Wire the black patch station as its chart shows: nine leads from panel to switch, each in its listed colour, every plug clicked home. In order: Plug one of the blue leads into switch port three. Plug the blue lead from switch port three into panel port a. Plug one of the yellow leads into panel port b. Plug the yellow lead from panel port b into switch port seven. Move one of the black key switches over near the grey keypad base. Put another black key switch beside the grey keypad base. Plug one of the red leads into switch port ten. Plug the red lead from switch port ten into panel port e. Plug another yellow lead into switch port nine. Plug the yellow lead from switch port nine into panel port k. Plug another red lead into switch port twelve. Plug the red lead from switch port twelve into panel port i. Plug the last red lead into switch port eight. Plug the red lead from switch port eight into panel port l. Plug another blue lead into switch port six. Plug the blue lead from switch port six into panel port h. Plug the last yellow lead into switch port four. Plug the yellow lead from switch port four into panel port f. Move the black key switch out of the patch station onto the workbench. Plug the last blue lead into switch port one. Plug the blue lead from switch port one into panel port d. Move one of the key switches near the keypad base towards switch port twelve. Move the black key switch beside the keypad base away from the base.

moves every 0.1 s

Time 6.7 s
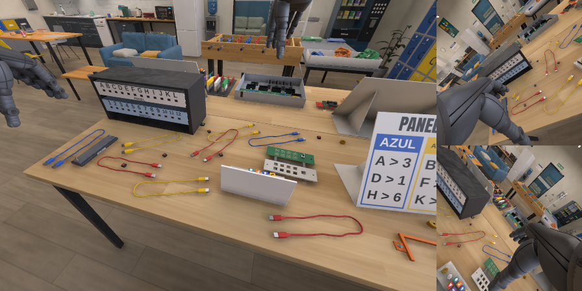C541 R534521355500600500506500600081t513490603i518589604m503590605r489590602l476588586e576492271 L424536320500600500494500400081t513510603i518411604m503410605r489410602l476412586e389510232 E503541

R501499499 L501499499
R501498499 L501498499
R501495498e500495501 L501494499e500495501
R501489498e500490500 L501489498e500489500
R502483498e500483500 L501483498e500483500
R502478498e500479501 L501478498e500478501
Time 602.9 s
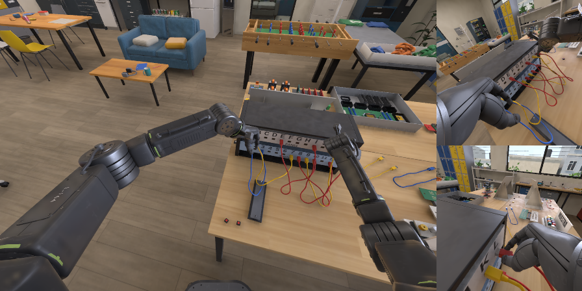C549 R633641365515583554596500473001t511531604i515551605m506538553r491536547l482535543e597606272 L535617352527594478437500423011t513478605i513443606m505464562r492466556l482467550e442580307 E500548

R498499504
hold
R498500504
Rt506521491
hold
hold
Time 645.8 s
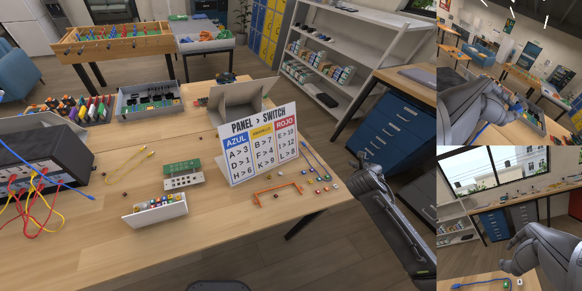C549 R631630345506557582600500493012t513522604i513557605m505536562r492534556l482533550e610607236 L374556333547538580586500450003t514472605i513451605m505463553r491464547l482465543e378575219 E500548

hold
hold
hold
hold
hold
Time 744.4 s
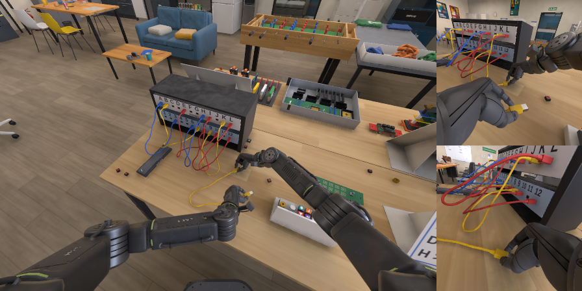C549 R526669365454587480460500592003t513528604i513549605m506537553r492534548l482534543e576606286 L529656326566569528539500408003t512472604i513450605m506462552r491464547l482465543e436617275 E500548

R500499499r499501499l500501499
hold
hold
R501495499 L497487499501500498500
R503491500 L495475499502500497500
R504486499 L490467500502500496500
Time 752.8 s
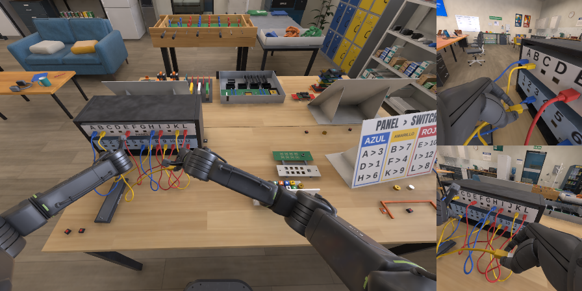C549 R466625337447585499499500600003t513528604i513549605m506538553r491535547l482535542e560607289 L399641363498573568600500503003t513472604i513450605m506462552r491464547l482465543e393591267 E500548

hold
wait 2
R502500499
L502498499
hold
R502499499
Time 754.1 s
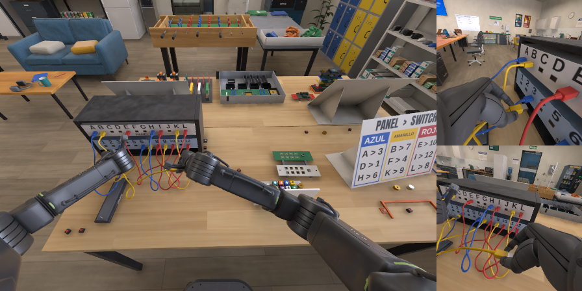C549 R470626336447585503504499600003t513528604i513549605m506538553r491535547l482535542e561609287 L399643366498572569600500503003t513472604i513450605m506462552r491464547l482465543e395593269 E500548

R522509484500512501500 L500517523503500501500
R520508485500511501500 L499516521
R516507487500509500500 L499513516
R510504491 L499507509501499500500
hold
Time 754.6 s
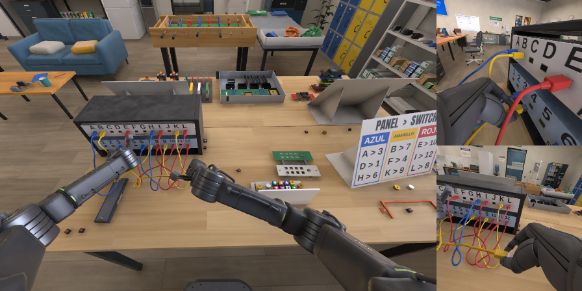C549 R476629331448585510517500598003t513528604i513549605m506538553r491535547l482535542e565614281 L398649374497571571600500504003t513472604i513450605m506462552r491464547l482465543e402597275 E500548

L501500500501500500500
hold
Rt503516495r500501500
L501498499
hold
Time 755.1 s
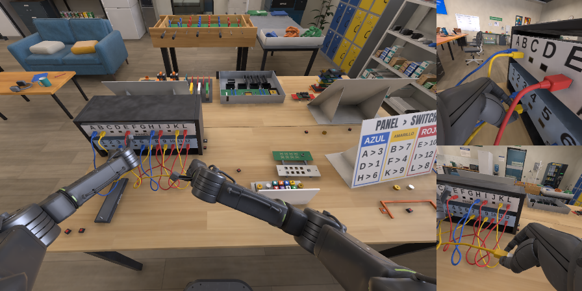C549 R476629331448585509518500598003t514527604i513549605m506538553r491536547l482535542e565614280 L398649374498570571600500503003t513472604i513450605m506462552r491464547l482465543e402597275 E500548

L501498501500499500500
L502499503500498500500
L502499504500498500500
L502499505
L500498504
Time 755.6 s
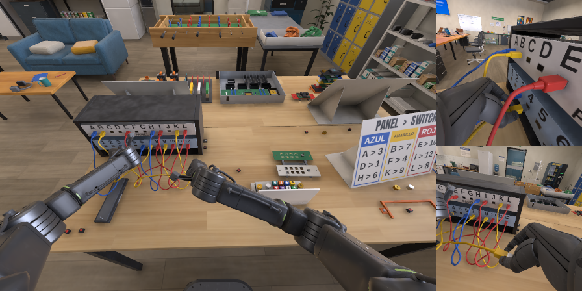C549 R476629331448585509518500598003t514527604i513549605m506538553r491536547l482535542e565614280 L398649376496571571600500505003t513472604i513450605m506462552r491464547l482465543e404597277 E500548

L501498503e503497507
L501499503
L501499502
L501499503
Rt500516494 L501498503
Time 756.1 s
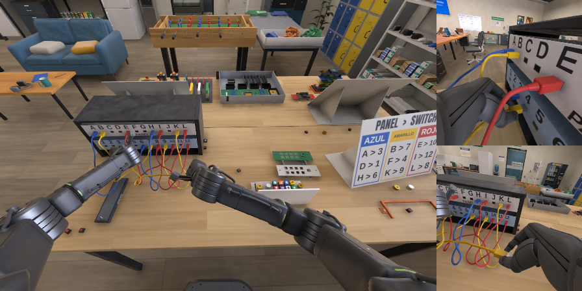C549 R476629331448585509518500598003t514527604i513549605m506538553r491536547l482535542e565614281 L398649378496570571600500505003t512472604i513450605m506462552r491464547l482465543e405596279 E500548

L501499503
hold
hold
hold
hold
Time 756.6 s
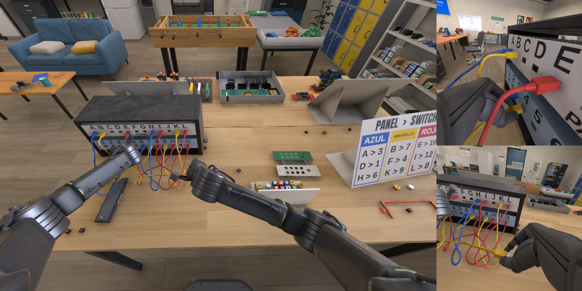C549 R476629331448585509518500598003t514528604i513549605m506538553r491536547l482535542e565614281 L398649378496571571600500505003t512472604i513450605m506462552r491464547l482465543e405596279 E500548

hold
L501499500t502486496i502514495
L501499501t503479492i504521491m500501501r500500501
L502499502t503477490i504523489
L502499503t503477490
L502500503r500500499
L502500504i504524488m500499499
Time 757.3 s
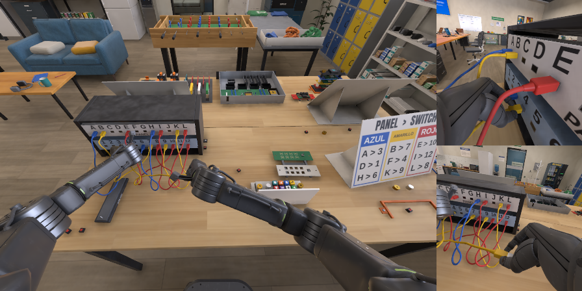C549 R476629331448585510518500598003t514528604i513549605m506538553r491536547l482535542e565614281 L398649379496571571600500506001t512470603i514450605m506463553r491464547l482465543e406597280 E500548

L503499504
L503499504
hold
R501500500
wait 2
Lt504484494i503518493
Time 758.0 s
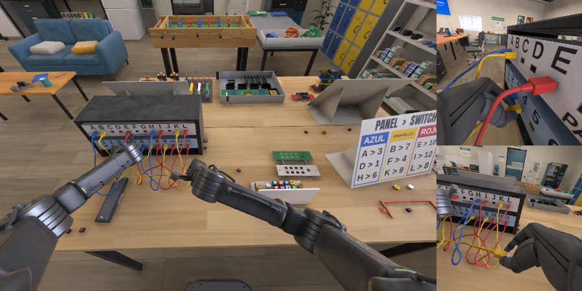C549 R476629331448585510518500598003t514528604i513549605m506538553r491536547l482535542e565614281 L398649380496571571600500506002t511470603i513450605m506462552r492464547l482465543e407597281 E500548

Lt504488496i502513495
L502500502t504492498i502510497
Lt503494499i501508498
L501500501t503496499i501507498m500501501r500500501
Lt503497499i501506498m500501502r500501502l500500501
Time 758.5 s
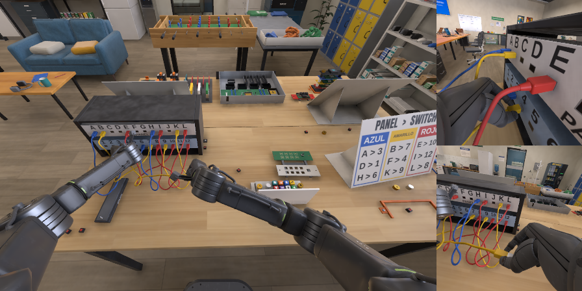C549 R476629331448585509518500598003t514528604i513549605m506538553r491536547l482535542e565614281 L398649380496571571600500506003t512472604i513449605m506462553r492464547l482465543e407597281 E500548

Lt503498500i501505499m500501503l500501502
L502499499t502498500i500504499m500501503r500501503l500501503
Li500503500m500500503
Li500503499m500500503r500501503l501501502
L501499499t500498499m500500503
Ll501500502
Lr500500501
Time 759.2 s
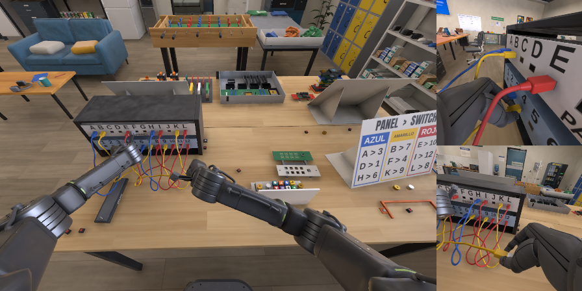C549 R476629331448585509518500598003t514528604i513549605m506538553r491536547l482535542e565614280 L398649379496570571600500505004t513473604i513449605m506463559r492466552l482467547e406597280 E500548

L501499498t500499500m499500501r500500501l500500501
Li500502500
L501499497m500500501r500500501
L501499497501501500500
L501500496502502500500l500500501
Rt500516494 L501500494503503500500
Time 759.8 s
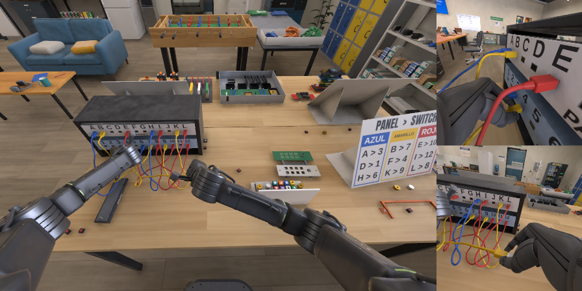C549 R476629331448585509518500598003t513528604i513549605m506538553r491536547l482535542e565614280 L398650379497569572600500504005t513473605i513449606m506464560r492466554l482467548e406597279 E500548

L500501492504504500500
L500501490505505500500
L500502489505506500500t500497499i501503499
L500501489505506500500
L501501490505506500500
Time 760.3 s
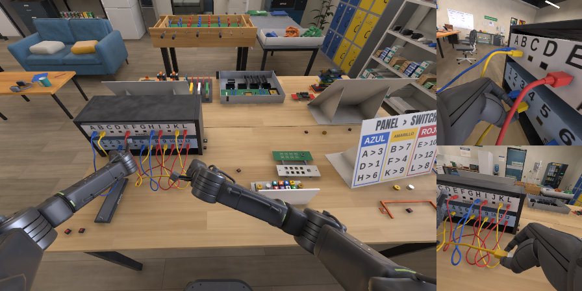C549 R476629331448585509517500598003t513528604i513549605m506538553r491536547l482535542e565614280 L398651375503564577600500496002t513472604i514451605m506463560r492466554l482467549e401597274 E500548

L501500494
Lt500499500m500500501
hold
L501499499
hold
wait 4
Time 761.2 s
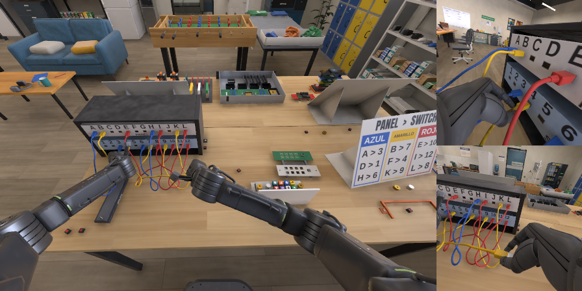C549 R476629331448585509518500598003t513528604i513549605m506538553r491536547l482535542e565614280 L398651374505563578600500494001t513471604i514452605m506464561r492466554l482467549e400597272 E500548

L501499498503504500500t500498500i500502500e500505494
L500500499505507500500t500493498i500506498m500500499r500500499l500500499e500508489
L499500501506508500500t500489496i501510496m500500497r500500498l501500498
L499499503505506500500t501489496i502510496e504508495
L501499506t501490497m500500497r500500498l501499498
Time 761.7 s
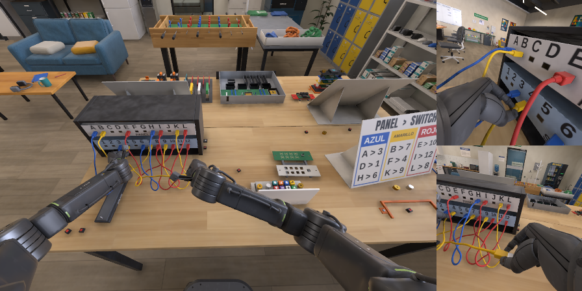C549 R476629331448585510518500598003t513528604i513549605m506538553r491536547l482535542e565614281 L398651375512558581599500485000t513469603i514454605m506463558r492466552l482467547e400600269 E500548

L502499508m500500497r500500498l500500498e509508503
L503499510r500500498l500500498e511507506
L504499512m500500497r500500498l500500498e511507507
L504499513r500500498e512506508
L505499513e512506508
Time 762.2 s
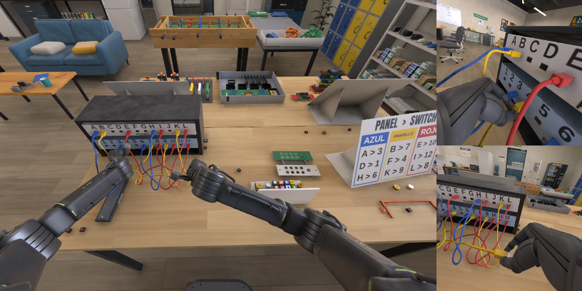C548 R476629332448585510518500598003t513528604i513549605m506538553r491536547l482535542e565614282 L398651378512558581599501485000t512469604i514454604m506463554r492466549l482466544e403602270 E500548

L506500514m500499498r500499498l500499499
L506500516
L506500517
hold
Lr499499499l500499499
hold
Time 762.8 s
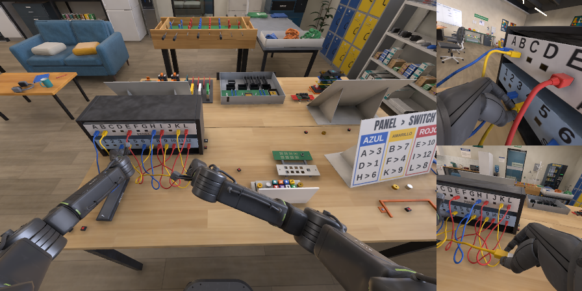C548 R477629332448585510518499598003t513528604i513549605m506538553r491536547l482535542e565614283 L398651380511558581599501486000t512470604i514455604m506462553r492465547l482465543e405604273 E500548

hold
hold
hold
L502502504499500500500
hold
hold
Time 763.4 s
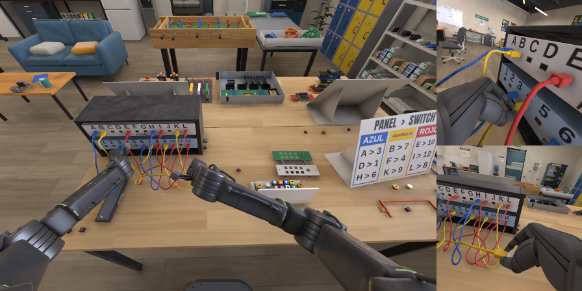C548 R477629332448585510518500598003t513528604i513549605m506538553r491536547l482535542e565614282 L397651377510559580599501487000t512470604i514455604m506462553r491464547l482464542e404603270 E500548

L503502506
hold
hold
hold
R499496508500495500500 L503501505
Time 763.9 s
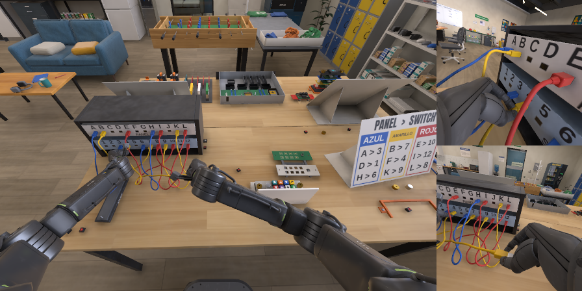C548 R476629332448585509517500599003t513528604i513549605m506538553r491536547l482535542e565614282 L397651378510558580599501487000t512470604i514455604m506462553r491464547l482464542e404603270 E500548

R496492515500489499500 L502501504500501499500
R492488524500482499500 Lt501494498i500504499m500500502r500500501l501501502
R490485529499477498500 Lt501501500i499496501m500501506r500501503l501503503
R488482534500472498500 L502499501500500499500t501507500i499490501m499500506r500502507l500501505
R486478538500468498500 L502497497t501507500i499488501m499501507r500501505l500501506
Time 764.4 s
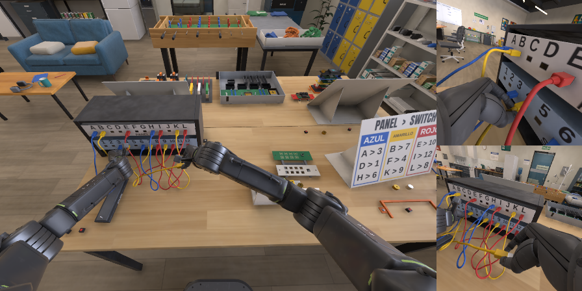C549 R472624342450587493486500599003t513528604i513549605m506538553r491536547l482535542e565606290 L398651377511558580599500486005t513474604i513449605m505463558r491466551l482467547e403603269 E500548

R486477538501468498500 L500492491t500506500i499489501m499500506r500501504
R486476535501469499500 L499487484i499495500m500501505r500500504l501501502
R488478529501473499500 L498483477i499500500m500500503
R490480525501477500500 L497479472
R492484521502481500500 L496476467e474482476
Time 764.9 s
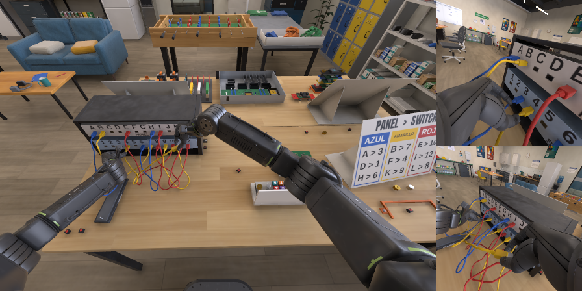C549 R466616355460588474446501584003t513528604i513549605m506538553r491536547l482535542e558590302 L397645369511558580599499486012t513478604i512443605m505464564r491466556l482467550e397601261 E500548

R493488517502485500500 L499474465500501500500t500504500i500497500m500500499e474481473
R496492510501491500500 L514472471500506500500r500500499
R499496504 L531471480499511500500
L546468486499515501500m500500499
L555466488499518501500
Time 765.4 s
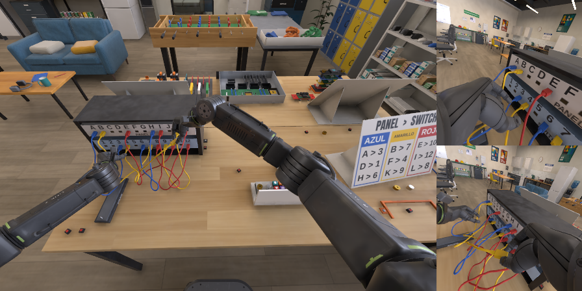C549 R465613359463588470437500578003t513528604i513549605m506538553r491536547l482535542e553584305 L407633358521559578597500474017t512482604i512440605m505464563r491466555l482467550e388593253 E500548

L559464488499519501500
L559464488499520500500e493487504
L558464487499520500500
L557465488499520500500
L555467489499518501500
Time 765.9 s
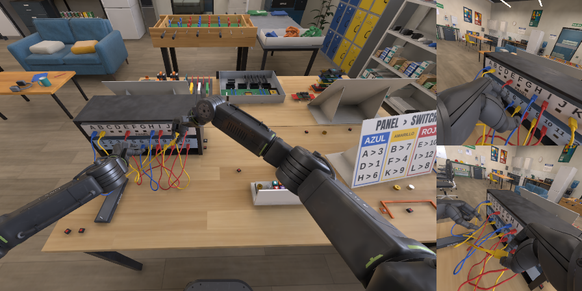C549 R465613359463588471438500578003t513528604i513549605m506538553r491536547l482535542e552584305 L432617353542561568585500448017t512482604i512440605m505464563r491466555l482468550e385588254 E500548

L551470490499517501500
L544474491499515501500
L538477492499513500500e503497513
Rt502517494i503484494 L532480493499511500500
L527483494500509500500
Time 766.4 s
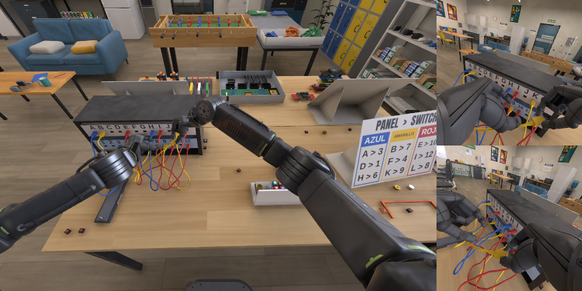C549 R465613359463588471438500578003t513528604i515549606m506538553r491536547l482535542e552584305 L450607349553562557573500432017t512482604i512440605m505464563r491466555l482468550e387588259 E500548

L518489495500506500500
hold
hold
hold
L501499499
hold
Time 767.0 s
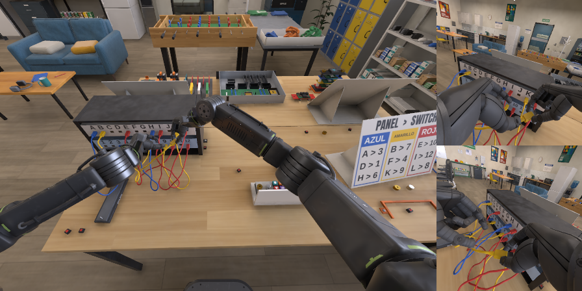C549 R465613359463588471438500578003t513528604i516549606m506538553r491536547l482535542e552584305 L453605349556562555570500429017t512482604i512440605m505464563r491466555l482468550e387588260 E500548

Rt503516494i500483493
R501499498
R501498497
L501499498
hold
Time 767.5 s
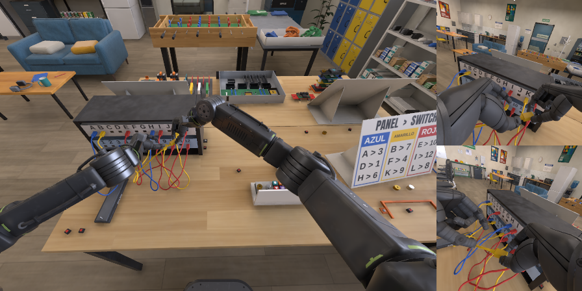C549 R465613359463588471438500578003t514528604i513549606m506538553r491536547l482535542e552584305 L453605349556562555570500429017t512482604i512440605m505464563r491466555l482468550e387588260 E500548

hold
hold
L507505504501503500500
L513511510502506499500
L517516514502507498500
L517517514502507498500
